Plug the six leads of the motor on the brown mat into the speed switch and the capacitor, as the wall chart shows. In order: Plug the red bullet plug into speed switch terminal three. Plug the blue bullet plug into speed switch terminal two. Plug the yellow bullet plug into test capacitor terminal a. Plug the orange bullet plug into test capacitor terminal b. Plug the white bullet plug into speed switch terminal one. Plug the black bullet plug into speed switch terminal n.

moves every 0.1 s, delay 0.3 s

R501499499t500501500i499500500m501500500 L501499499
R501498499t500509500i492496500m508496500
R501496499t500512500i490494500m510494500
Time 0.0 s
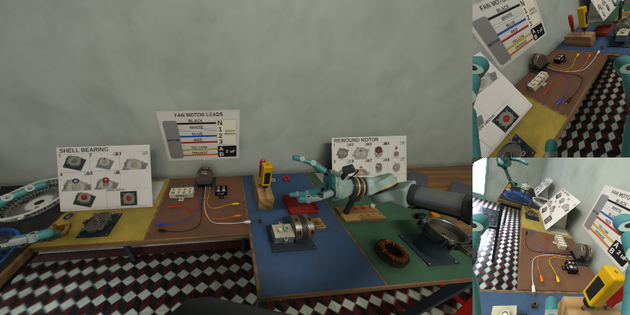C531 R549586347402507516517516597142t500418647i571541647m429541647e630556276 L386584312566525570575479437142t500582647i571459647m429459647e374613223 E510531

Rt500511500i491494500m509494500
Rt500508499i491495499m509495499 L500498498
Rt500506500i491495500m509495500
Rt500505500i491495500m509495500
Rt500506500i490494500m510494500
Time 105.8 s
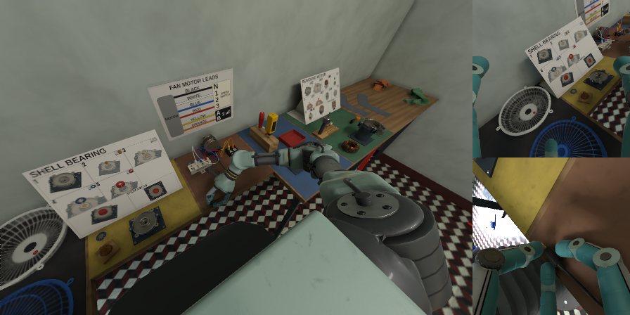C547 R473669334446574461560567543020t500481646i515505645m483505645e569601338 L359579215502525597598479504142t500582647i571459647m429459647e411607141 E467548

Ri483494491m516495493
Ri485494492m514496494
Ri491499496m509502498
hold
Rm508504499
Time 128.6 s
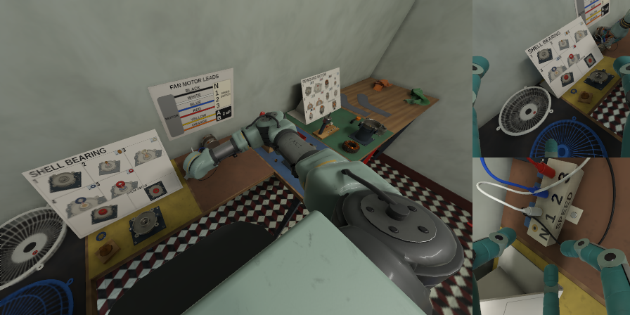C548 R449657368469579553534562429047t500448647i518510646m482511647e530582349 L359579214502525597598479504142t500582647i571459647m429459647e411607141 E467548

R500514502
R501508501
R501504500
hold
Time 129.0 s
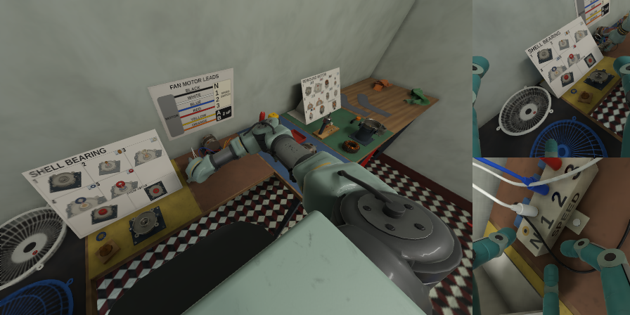C548 R448666370468578554540563433047t500448647i518510646m482511647e528586347 L359579214502525597598479504142t500582647i571459647m429459647e411607140 E467548

hold
Ri500501501m501501500
Rm501502500
Ri501502502m501503501
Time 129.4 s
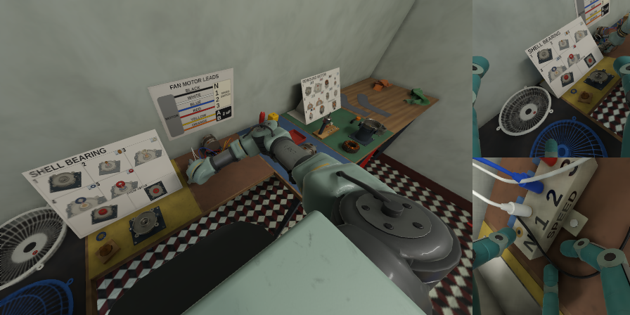C548 R448667371467578554540563433046t500448647i518510646m482510646e528587347 L359579214502525597598479504142t500582647i571459647m429459647e411607141 E467548

Ri489495498m512496498
hold
Ri488495498
Ri488493495
hold
Ri494496496
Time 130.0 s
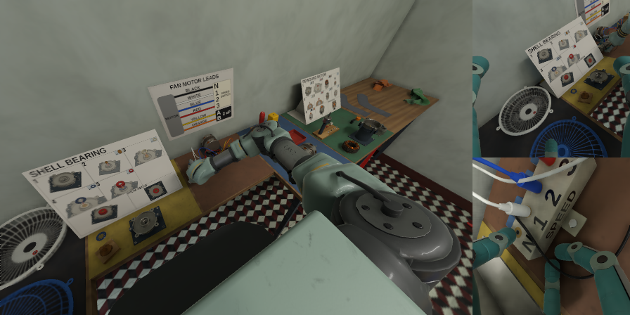C548 R448668371468578554540563433032t500448647i508505645m492506645e528587347 L359579214502525597598479504142t500582647i571459647m429459647e411607141 E467548

hold
hold
Ri498500499m502499499
hold
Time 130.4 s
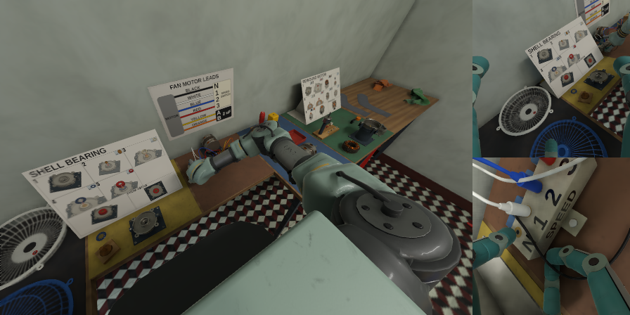C548 R448668371468578554540563433028t500448647i503500642m491506645e528587347 L359579214502525597598479504142t500582647i571459647m429459647e411607141 E467548

hold
R501494500
R501490500
R501483500
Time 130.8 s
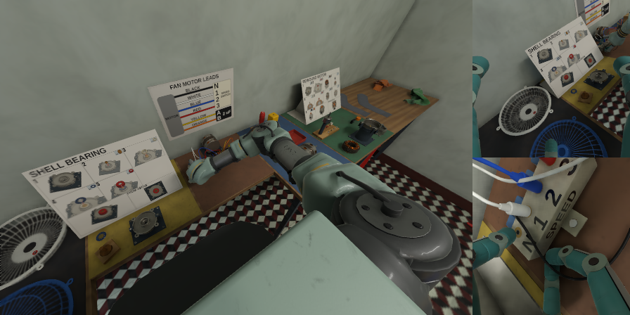C548 R448668371468578554540563433028t500448647i503500642m491506645e528587347 L359579214502525597598479504142t500582647i571459647m429459647e411607140 E467548

R501478500
R500473501
R500469502
R500467502
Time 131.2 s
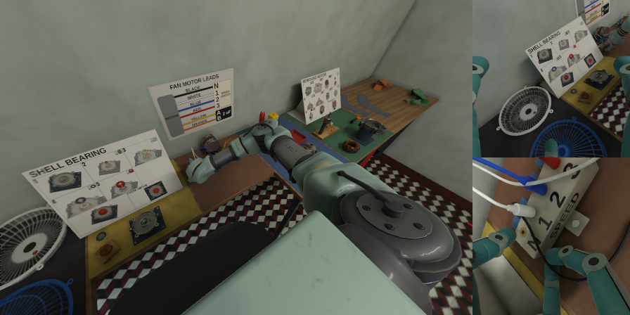C548 R448664371468578554540563433028t500448647i503500642m491506645e529585348 L359579214502525597598479504142t500582647i571459647m429459647e411607140 E467548

R500466502
R500468501
R501471500
R501477500
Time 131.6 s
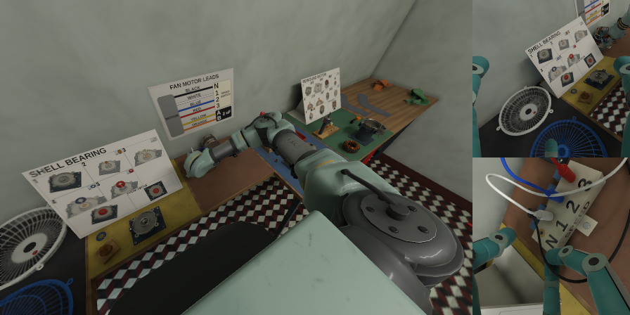C548 R447654371467578554540563433028t500448647i503500642m491506645e530579350 L359579214502525597598479504142t500582647i571459647m429459647e411607140 E467548

R502482500
R501488500
hold
hold
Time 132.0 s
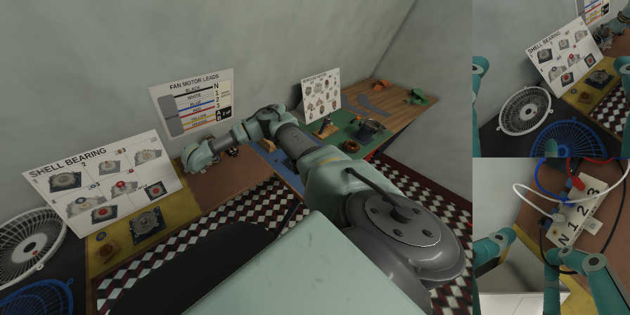C548 R447646371467578554540563433028t500448647i503500642m491506645e531574351 L359579214502525597598479504142t500582647i571459647m429459647e411607141 E467548

hold
hold
hold
hold
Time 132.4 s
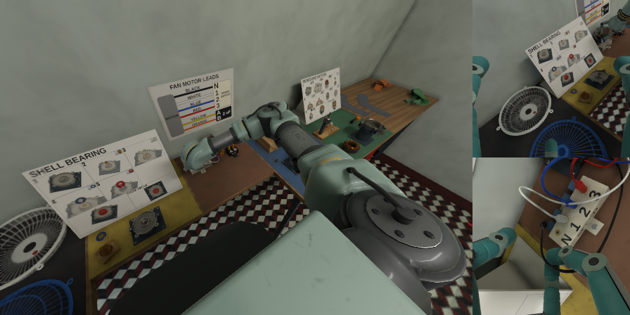C548 R447645371468578554540563433028t500448647i503500642m491506645e531573352 L359579214502525597598479504142t500582647i571459647m429459647e411607140 E467548

R502493498e499493501
R504486495
R507481490
R511480484
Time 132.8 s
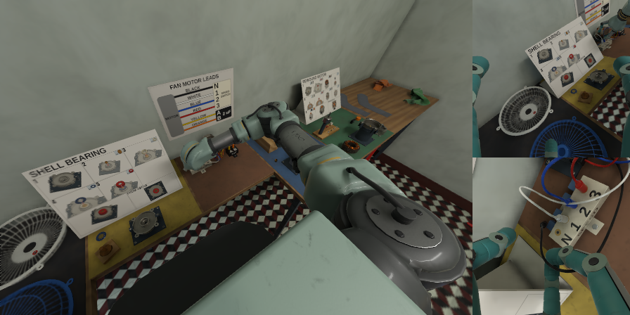C548 R447645371468578554540563433028t500448647i503500642m491506645e531572352 L359579214502525597598479504142t500582647i571459647m429459647e411607140 E467548

R515484478
R519488473
R521495470
R522500469
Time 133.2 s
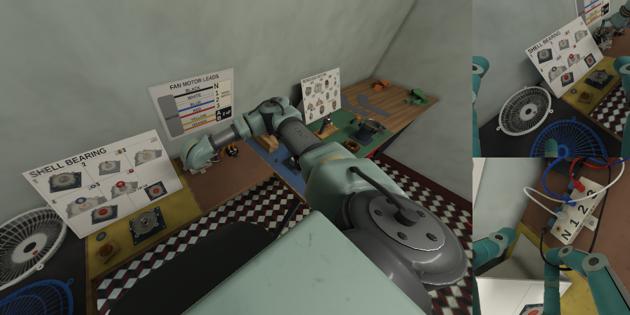C548 R450639367467578554540563433028t500448647i503500642m491506645e533568353 L359579214502525597598479504142t500582647i571459647m429459647e411607140 E467548

R521504472
R519506475
R516507480
R513506483
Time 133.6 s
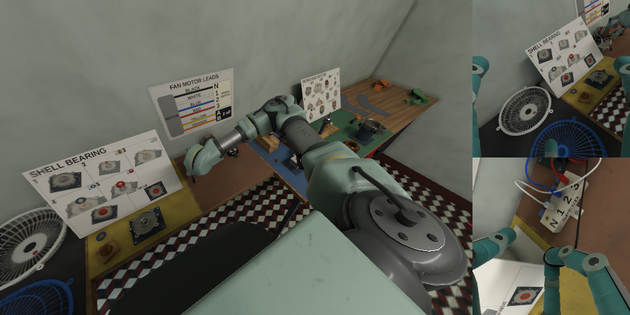C548 R456639358467578554540563433028t500448647i503500642m491506645e536569353 L359579214502525597598479504142t500582647i571459647m429459647e411607140 E467548

R509504489
hold
hold
hold
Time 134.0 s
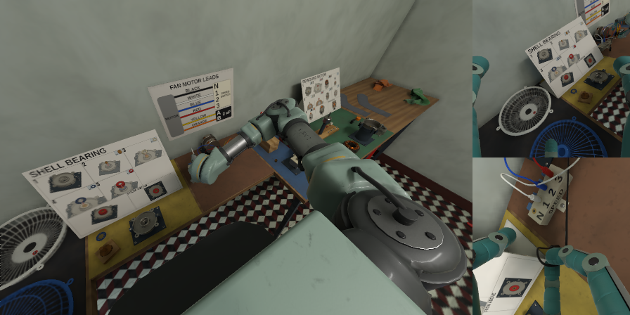C548 R460641352467578554540563433028t500448647i503500642m492506645e537571353 L359579214502525597598479504142t500582647i571459647m429459647e411607140 E467548

hold
hold
hold
hold
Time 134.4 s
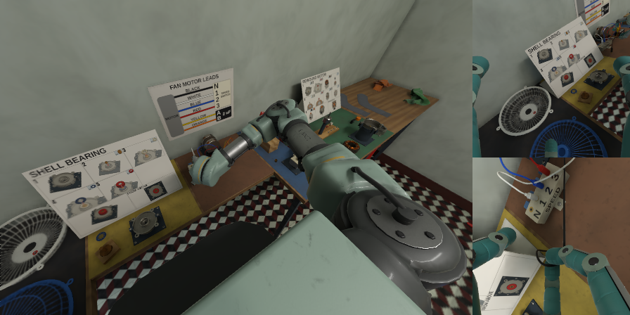C548 R461642352468578554540563433028t500448647i503500642m492506645e538572353 L359579214502525597598479504142t500582647i571459647m429459647e411607140 E467548

hold
hold
hold
hold
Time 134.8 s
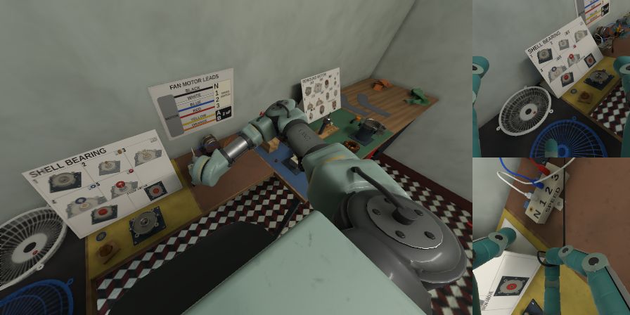C548 R461642352468578554540563433028t500448647i503500642m492506645e538572353 L359579214502525597598479504142t500582647i571459647m429459647e411607140 E467548

hold
hold
R504499496
R508500493
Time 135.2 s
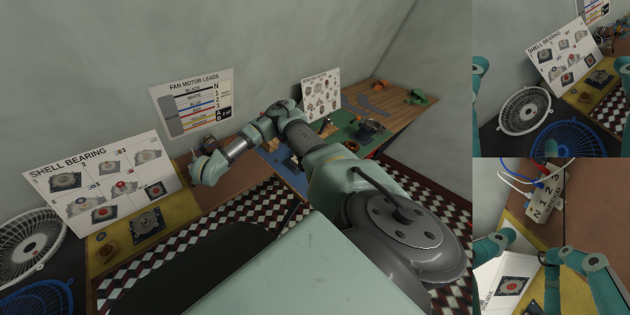C548 R461641352467578554540563433028t500448647i503500642m492506645e538572353 L359579214502525597598479504142t500582647i571459647m429459647e411607140 E467548

R512503489
R515505487
R517508485
R518510485
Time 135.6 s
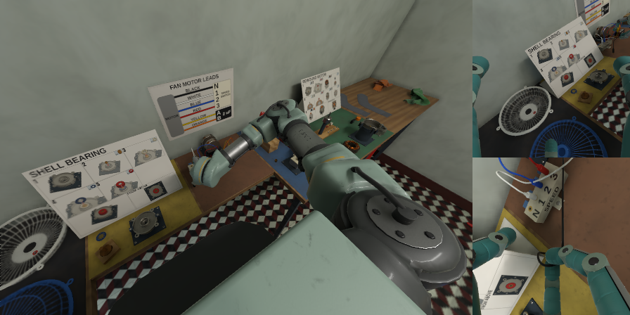C548 R462642350467578554540563433028t500448647i503500642m492506645e538572352 L359579214502525597598479504142t500582647i571459647m429459647e411607140 E467548

R517514485500499500500
R515517487
R514521490500498500500
R514522494500497500500
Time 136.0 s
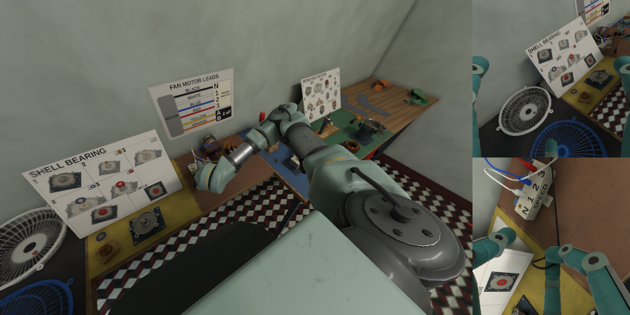C548 R467645346467578554540563434029t500448647i505499643m492506645e541576352 L359579214502525597598479504142t500582647i571459647m429459647e411607140 E467548

R515523498499495500500
R517521502499494500500
R518520506500493500500
R519518510500492500500
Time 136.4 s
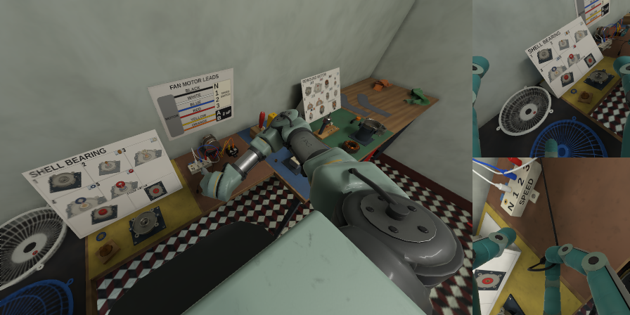C548 R471652344466578553542563435028t500448647i504499643m492506645e545580351 L359579214502525597598479504142t500582647i571459647m429459647e411607140 E467548

R520516512500492500500
R521515513500492500500
R521514513500492501500
R521513514500492501500
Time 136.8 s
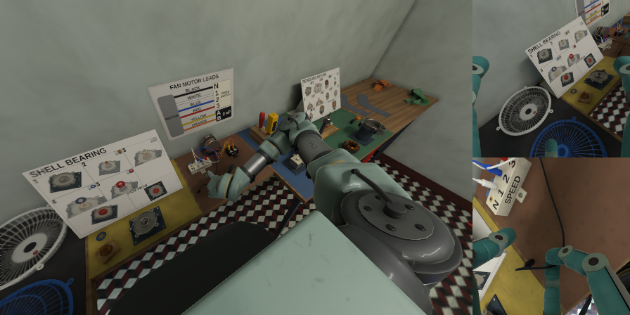C548 R476659347462578550548562438027t500448647i503500642m492506645e552581350 L359579214502525597598479504142t500582647i571459647m429459647e411607141 E467548

R520512513500493501500
R518510513500494500500e518492499
R516508511500495500500
R513505509500496500500
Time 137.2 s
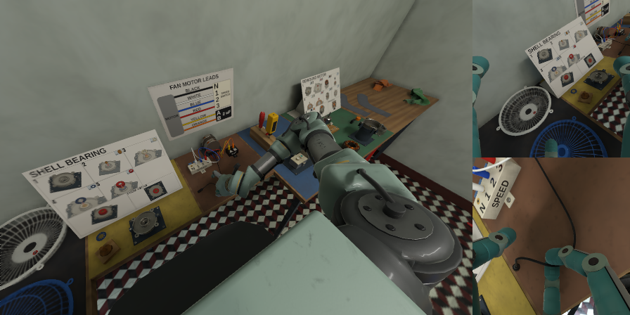C548 R482663351457578546553563443027t500448647i503500642m492506645e561580349 L359579214502525597598479504142t500582647i571459647m429459647e411607141 E467548

R509503506
hold
hold
hold
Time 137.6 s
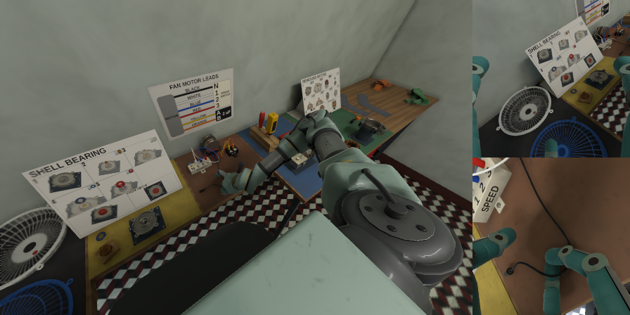C548 R486666354455578544555563445028t500448647i503500642m491506645e565578349 L359579214502525597598479504142t500582647i571459647m429459647e411607141 E467548

hold
hold
hold
hold
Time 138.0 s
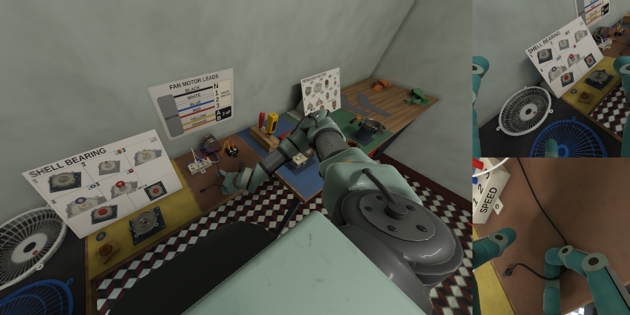C548 R487666355455578544556563445028t500448647i503500642m491506645e566578349 L359579214502525597598479504142t500582647i571459647m429459647e411607141 E467548

hold
hold
Rt500501500i501502501m499500500
R501500500t500509500i516511505m490504501
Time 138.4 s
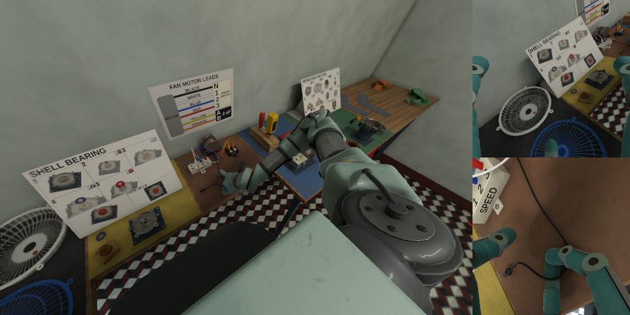C548 R487666355455578544556563445028t500448647i503500642m491506645e566578349 L359579214502525597598479504142t500582647i571459647m429459647e411607141 E467548

R501501500t500512500
Rt500512500
R501501499t500512500
R502498497t500512500
